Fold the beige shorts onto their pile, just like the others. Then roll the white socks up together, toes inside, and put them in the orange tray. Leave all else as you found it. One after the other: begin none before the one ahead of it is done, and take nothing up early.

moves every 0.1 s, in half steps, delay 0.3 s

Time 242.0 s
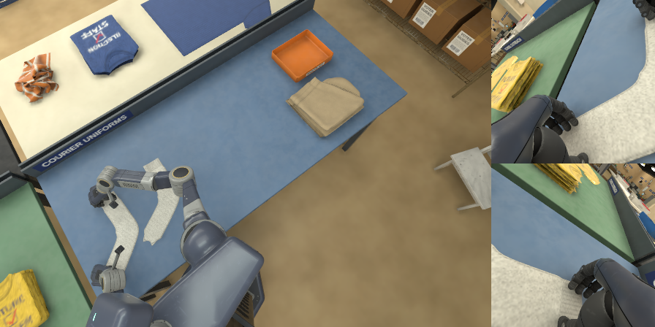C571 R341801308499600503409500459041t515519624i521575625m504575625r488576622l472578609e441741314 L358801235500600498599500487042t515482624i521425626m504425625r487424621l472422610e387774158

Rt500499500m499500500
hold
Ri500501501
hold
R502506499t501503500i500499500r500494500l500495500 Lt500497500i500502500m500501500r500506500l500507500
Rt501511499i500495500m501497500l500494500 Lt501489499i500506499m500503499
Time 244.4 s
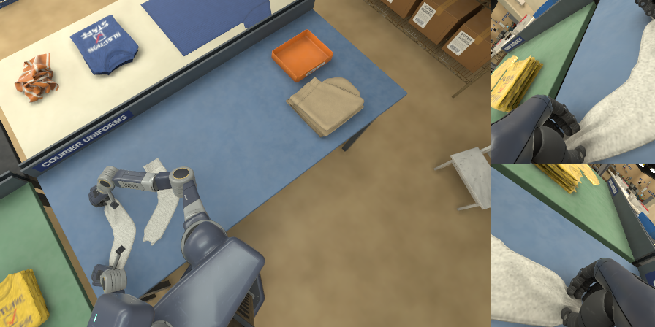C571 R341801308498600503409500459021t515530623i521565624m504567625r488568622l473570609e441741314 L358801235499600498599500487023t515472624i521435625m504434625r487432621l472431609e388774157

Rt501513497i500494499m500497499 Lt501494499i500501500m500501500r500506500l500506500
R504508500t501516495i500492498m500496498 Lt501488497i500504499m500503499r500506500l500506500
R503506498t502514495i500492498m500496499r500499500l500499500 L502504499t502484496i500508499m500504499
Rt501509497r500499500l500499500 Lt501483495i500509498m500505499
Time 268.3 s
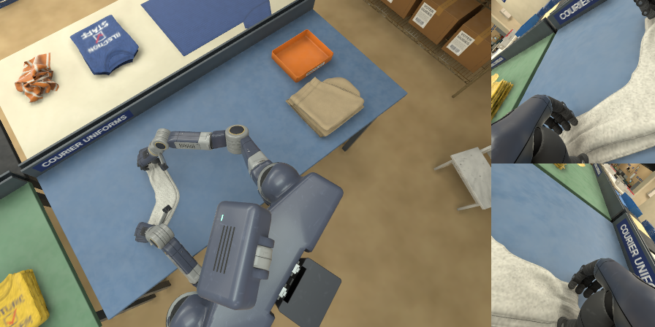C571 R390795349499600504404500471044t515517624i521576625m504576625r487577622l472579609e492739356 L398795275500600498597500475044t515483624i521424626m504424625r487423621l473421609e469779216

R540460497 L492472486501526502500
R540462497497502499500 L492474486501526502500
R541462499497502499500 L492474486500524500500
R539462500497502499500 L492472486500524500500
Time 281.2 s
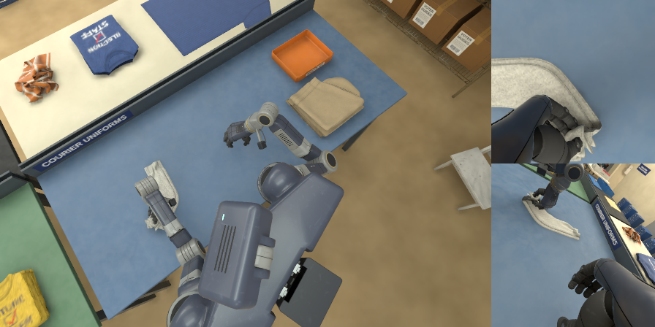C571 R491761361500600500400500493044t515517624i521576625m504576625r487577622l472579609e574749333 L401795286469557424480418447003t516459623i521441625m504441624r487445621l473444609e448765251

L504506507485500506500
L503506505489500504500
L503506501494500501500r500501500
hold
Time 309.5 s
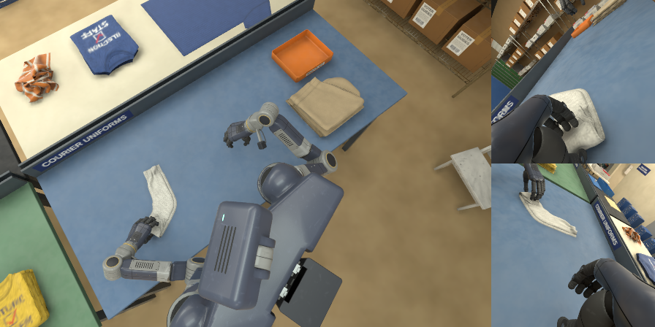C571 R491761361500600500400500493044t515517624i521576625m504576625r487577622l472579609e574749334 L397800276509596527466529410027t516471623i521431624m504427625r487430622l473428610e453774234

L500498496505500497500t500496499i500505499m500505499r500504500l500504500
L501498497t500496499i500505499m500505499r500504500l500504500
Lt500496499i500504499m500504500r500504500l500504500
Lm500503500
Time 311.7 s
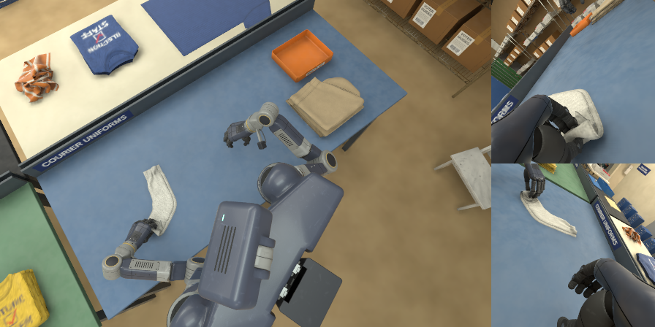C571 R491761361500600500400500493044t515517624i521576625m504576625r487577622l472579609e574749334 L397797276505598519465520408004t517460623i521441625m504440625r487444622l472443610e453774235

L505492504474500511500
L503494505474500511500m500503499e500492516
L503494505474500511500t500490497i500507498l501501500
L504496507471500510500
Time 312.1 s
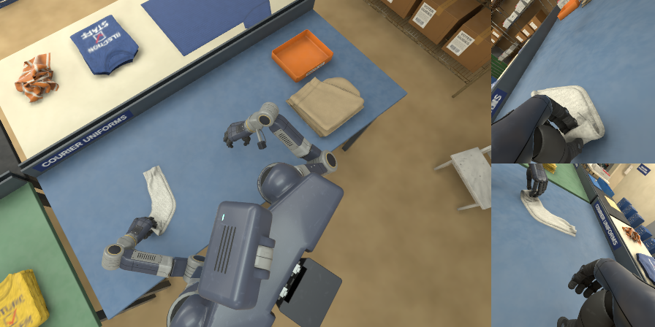C571 R491761361500600500400500493044t515517624i521576625m504576625r487577622l472579609e574749333 L397795277499600504465503407004t517461623i521442625m504441625r487446622l472443610e453774236

L503496505469500511500m500503499r500501500
L504496507469500511500t500489496i499508497l500501500
L504498507469500511500m500504498
L504500507472500512500m500504499
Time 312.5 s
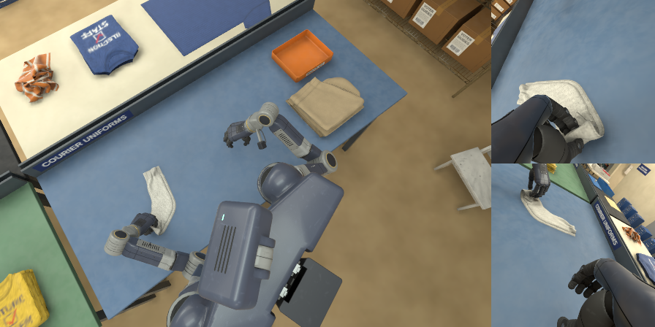C571 R491761361500600500400500493044t515517624i521576625m504576625r487577622l472579609e574749333 L398794278490597480466478409004t517461623i521442625m504442625r487446622l473444610e452772240

L504500507472500512500
L505502509469500511500
L505502509469500511500r500501500
L505504509469500511500
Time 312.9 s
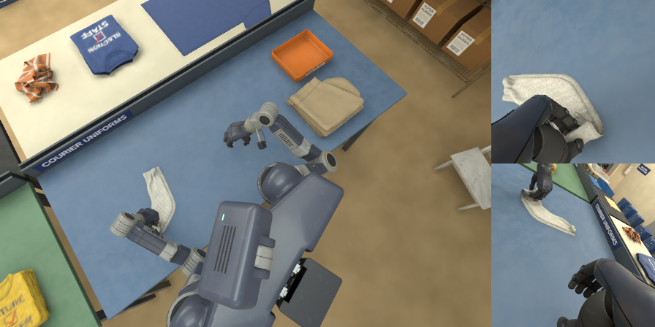C571 R491761361500600500400500493044t515517624i521576625m504576625r487577622l472579609e574749333 L398794279483590461468457415003t517461623i521443625m504442625r487447622l473445610e452771242

L505504509469500511500
L505506509472500512500
L505506509474500511500
L505506509477500509500
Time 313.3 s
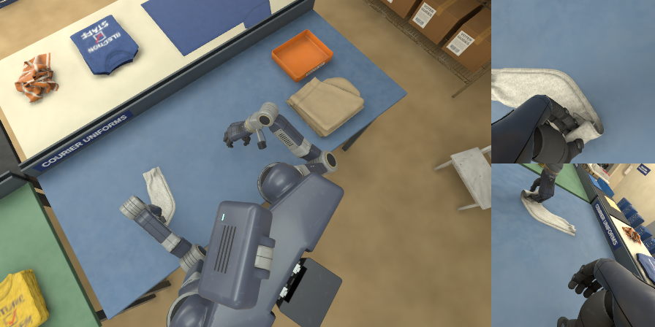C571 R491761361500600500400500493044t515517624i521576625m504576625r487577622l472579609e574749333 L399794280476577441473436428003t517461623i521443625m504443625r487448622l473445610e451769246

L503504510482500506500
L506504510487500505500
L508502514490500506500
L507502517493500504500
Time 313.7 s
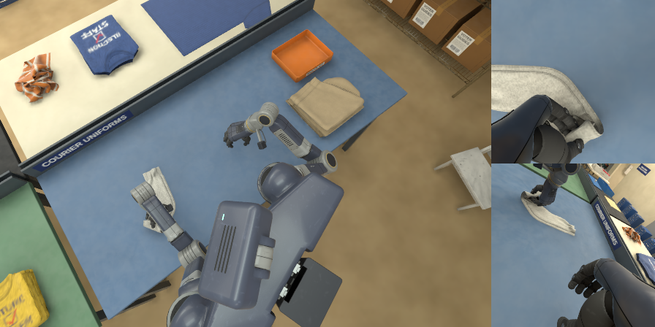C571 R491761361500600500400500493044t515517624i521576625m504576625r487577622l472579609e574749333 L399795282470560426479420444003t517461623i521443625m504443625r487448622l473445610e449766250

L507502517494500501500
L505500513496500500500t500490497i500506498m500502499r500499500
L504496507t499497498i500501499m500499499r500495500l500496500
L502492503t499508500i500493500m500493500r500489500l500489500
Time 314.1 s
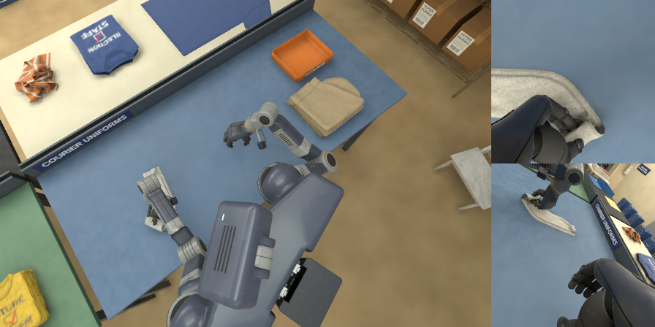C571 R491761361500600500400500493044t515517624i521576625m504576625r487577622l472579609e574749333 L400795285468554422482416450003t517461623i521443625m504443625r487448622l473445610e449764252

L504490502t498511501i500491501m500491501r501492499l499488500
L506492506t498512502i500491501m500492501r500490500l500491500
L506492510t499507501r500493500l500494500
L506494515m500498500r500494500l501496500
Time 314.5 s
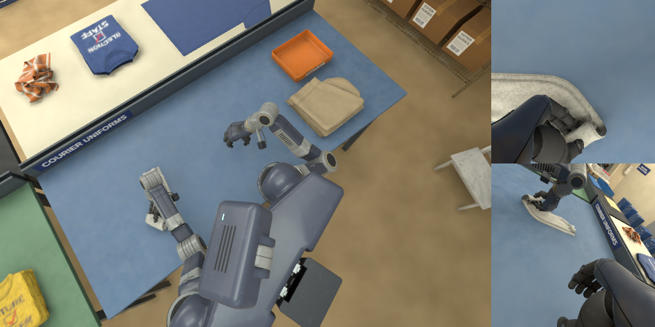C571 R491761361500600500400500493044t515517624i521576625m504576625r487577622l472579609e574749333 L401795288468552421482414451007t516463623i521441625m504441625r487443622l473441610e449763255

L508496521
L510496524t500501500i500499500m500499500
L511496526r500499500
L510492522504500500500t500503500i500497500m500497500r500497500l500497500
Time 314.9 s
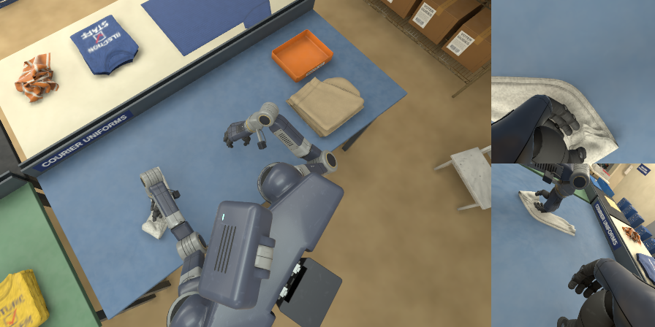C571 R491761361500600500400500493044t515517624i521576625m504576625r487577622l472579609e574749333 L402793290468552421482414451026t515474625i521432626m504433626r487433622l472431610e449761256

L508488514511500496500
L504482507518500494500t500505500i500496500m500496500r500496500l500495500e508502502
L502480503521500492500e509504499
L501480502523500491500t500504500i500496500m500496500r500496500l500496500
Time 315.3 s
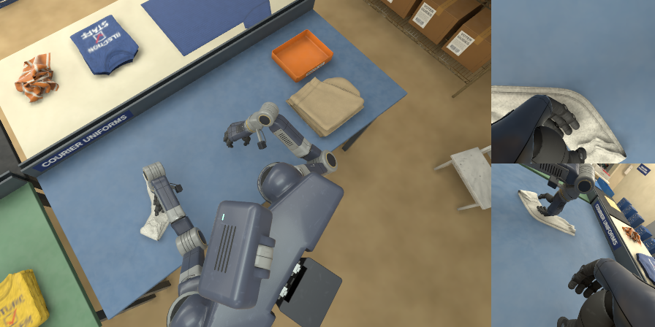C571 R491761361500600500400500493044t515517624i521576625m504576625r487577622l472579609e574749333 L405792296468554422482416450030t515475625i521430626m504431626r488430621l473428610e449758260

L501482497525500492500
L499484491528498493500t500504500i500496500m500496500r500496500l500496500
L496482486530494492500
L493482481530490492500t501504500i500496500m500496500r500496500l500496499
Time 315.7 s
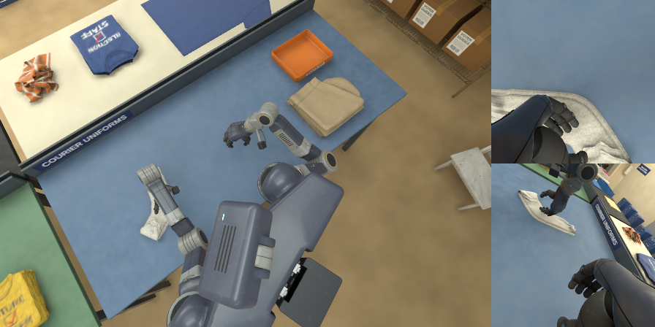C571 R491761361500600500400500493044t515517624i521576625m504576625r487577622l472579609e574749333 L405789298472567432477426437038t515480625i521426626m504426626r488426622l473424610e451760259

L491484477531488493500
L492488475531488493500t500504500i500496500m500496500r500496500l500496500
L492492475532490491500
L493494476532492491500t500505500i500496500m500496500r500496500l500497500
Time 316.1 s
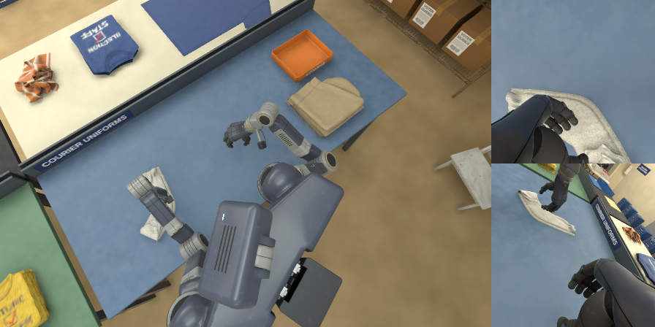C571 R491761361500600500400500493044t515517624i521576625m504576625r487577622l472579609e574749333 L405786296479583448477444421046t515484625i521422626m504422626r488422621l473420609e452764254

L491496477531492493500l500498500
L493500476530494492500t500504500i500496500m500496500r500496500l500497500
L493502476528494493500
L494502478526496494500t500504500i500496500m500496500r500496500l500497500
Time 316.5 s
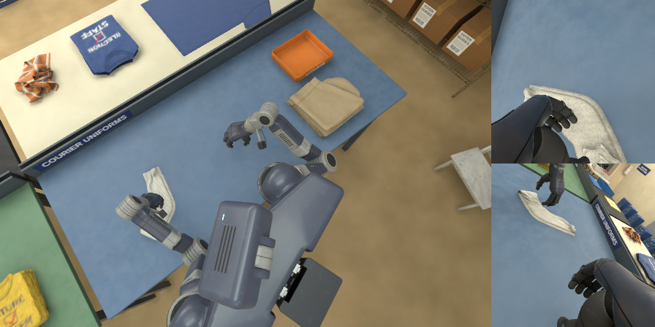C571 R491761361500600500400500493044t515517624i521576625m504576625r487577622l472579609e574749333 L403784292488594468480466408055t515488625i521418626m504418626r488418622l473416609e454768249

L492502479524496493500l500497500
L493504481522496494500t500504500i500496500m500496500r500496500
L496506481520498495500t500503500l500498499e510508489
L497504488514498496500e509504495
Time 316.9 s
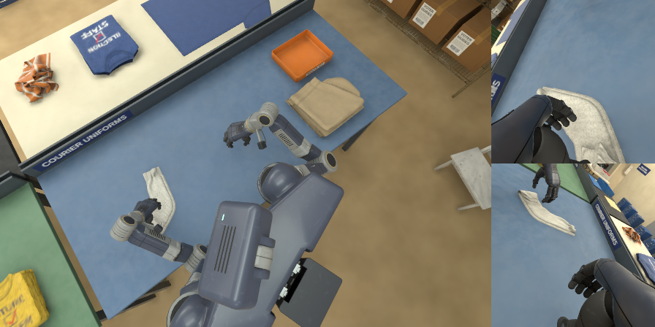C571 R491761361500600500400500493044t515517624i521576625m504576625r487577622l472579609e574749333 L402785288494599488482488402063t515492625i521414626m504414626r488414622l472411609e455771244

L499500494
hold
L501500497
hold
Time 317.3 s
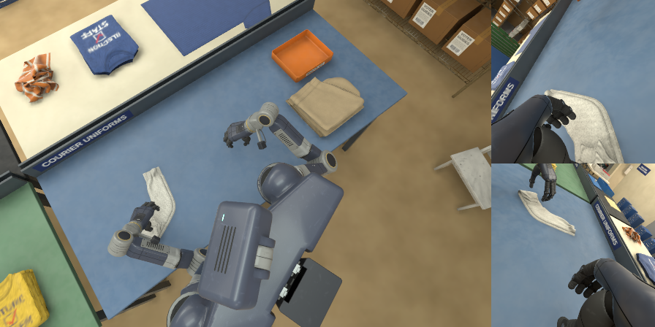C571 R491761361500600500400500493044t515517624i521576625m504576625r487577622l472579609e574749333 L401786286498600501484500401069t515495625i521411626m504411626r488411622l473412609e457772242

L497504483502504499500t500496500i500503500m500504500r500504500l499500500
L488510460506514499500
L484518449508520498500r500504500l499500499
L485526451506520499500t500500499i500499500m500501500l500499499
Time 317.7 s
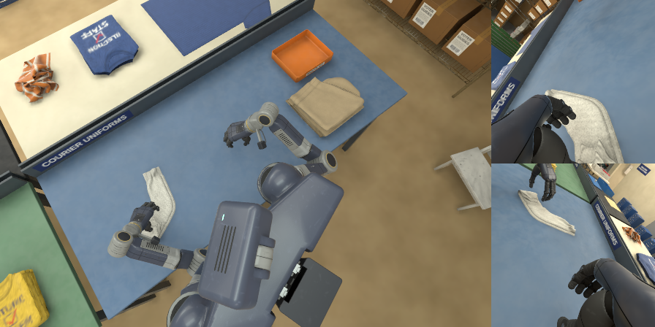C571 R491761361500600500400500493044t515517624i521576625m504576625r487577622l472579609e574749333 L401786286498600501484500401069t515495625i521411626m504411626r488411622l473412610e457772242

L488530460506518499500t500493500i500503500m500502500l500498499
L490530471505514497500t500499500i500501500m500501500
L492528479505510497500t500494500i500502500m500502499
L496526486508504498500t500502500m500500499
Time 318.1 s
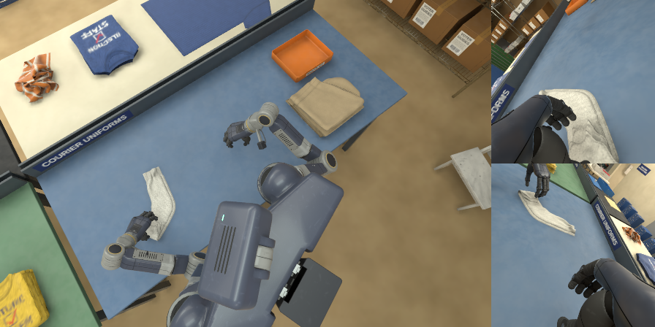C571 R491761361500600500400500493044t515517624i521576625m504576625r487577622l472579609e574749333 L397791276499600506470506405063t515492624i521413626m504415626r488415622l473416611e454773239

L498524489508500498500t500502500
L499520494506500499500m500499500
L501516497504500500500t500499500i500499500r500505500l499500498
L501508497503500498500t500492499i500502499m500502500l499501498
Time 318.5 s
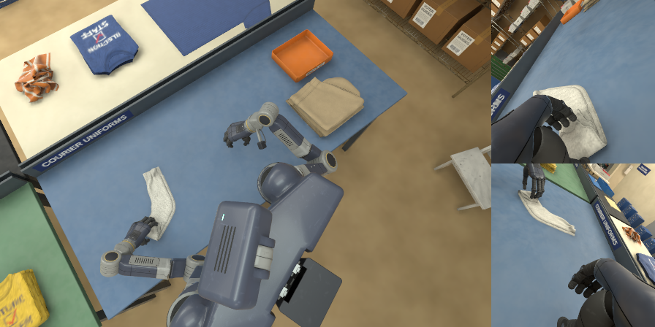C571 R491761361500600500400500493044t515517624i521576625m504576625r487577622l472579609e574749333 L396797273502599512465512407058t515489624i521415626m504416625r488415622l474417611e453774236

L501500497503500498500t500497500m500503501r500503500l499497499
L501500497504500500500t500496500i500504500m500505500r500503500l499502499
L500500496506500499500t500496500i500506500m500505500r500505500l500505500
L500500496505500497500t500496500m500505500l500509500
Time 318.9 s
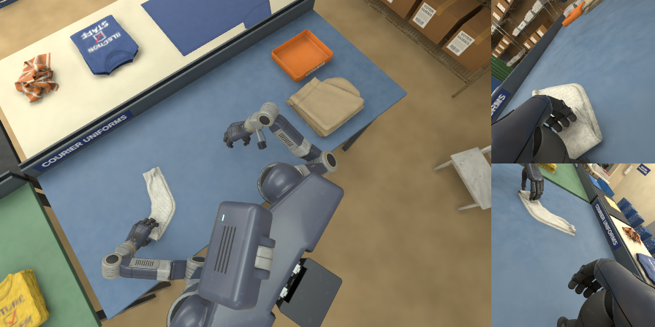C571 R491761361500600500400500493044t515517624i521576625m504576625r487577622l472579609e574749333 L396800273504599514465515407054t515486624i521416625m504417625r488419622l473418609e453774235

L500500496508500498500t500490500i500512500m500511500r500505500
L500500496510500497500t500494500i500503500m500502500l500503500
L500500496511500496500t501484497i500508499m500504499r500505500l500504500
L500500496511500496500t502475493i499512497m500506498r500507500l500506500
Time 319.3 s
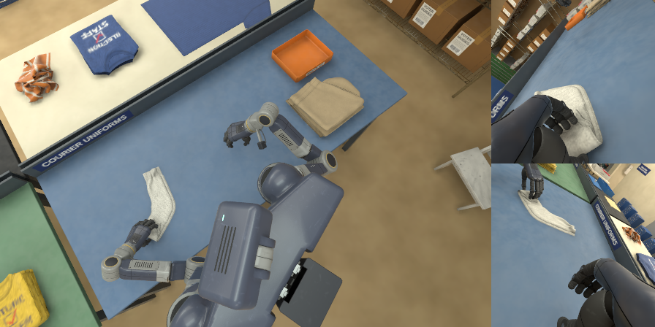C571 R491761361500600500400500493044t515517624i521576625m504576625r487577622l472579609e574749333 L396799272505598519465520408042t515481624i521424625m504424625r488424622l472423609e453774235

L499500494511500496500t502477493i499513497
L499500494510500497500t502485495i500510498m500507499r500505500l500505500
L500500496508500498500t501492498i500507499m500506499r500505500l500505500
Li500507499m501506499l500505500
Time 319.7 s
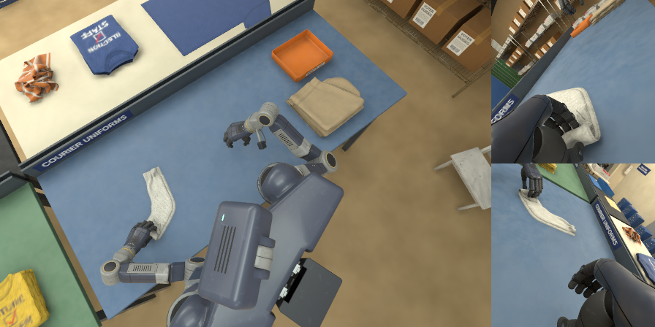C571 R491761361500600500400500493044t515517624i521576625m504576625r487577622l472579609e574749333 L396800272508596527466528410009t516458619i520436623m504432624r488431622l472429610e452774235

L501500497502500499500t500492497i500508498r500504500l500504500
L501498497502500499500t500491497i500509498m500505500r500504500l500504500
hold
Lt500490496i500510497m500505499r500503500l500503500
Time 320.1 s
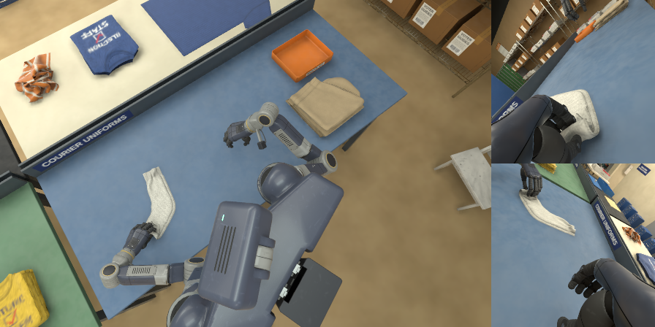C571 R491761361500600500400500493044t515517624i521576625m504576625r487577622l472579609e574749333 L396800272510595530467532411004t517457620i521438624m504437623r488436622l472435610e452774235

Lt501489496i500511497m500505499r500503500l500503500
Lt500488495m500505498
Lt500488495m500505498r500502500
Lt500487494i499512496m501506498r500502500l501502500
hold
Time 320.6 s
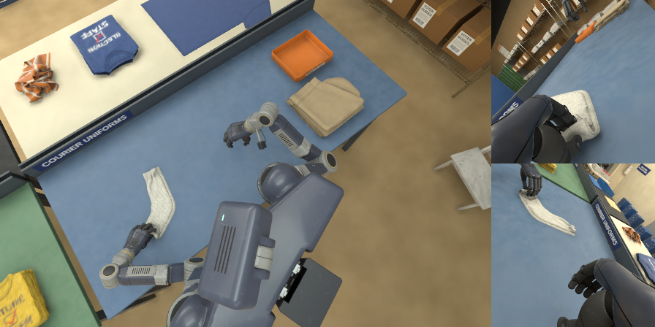C571 R491761361500600500400500493044t515517624i521576625m504576625r487577622l472579609e574749333 L396799272510595531467532411002t518457621i521438625m504440624r488442622l472440610e451774235

hold
Lr500501500
L503498501493500504500t500489496i499511497
L506494506482500508500t499499500i500506499m500501500r500497500l500496500
L507492508479500508500t498512503i500498500m499495500r500492500l500493500
L503494505485500506500t498515503i500495500m499494500r500492500
L501492502490500503500t498515502i500494500m499494500r500494500l500493500
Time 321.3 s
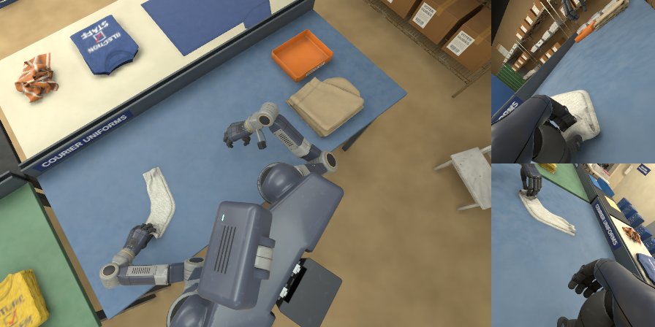C571 R491761361500600500400500493044t515517624i521576625m504576625r487577622l472579609e574749333 L396799272509595529466530411002t518457621i521438625m505440624r488443622l473441610e452774235

L500490500492500502500m500497501e500496512
L501490502492500502500t499503501
L503490501492500502500
L503492498495500503500t500494500i500504500m500505500r500504500l500505500
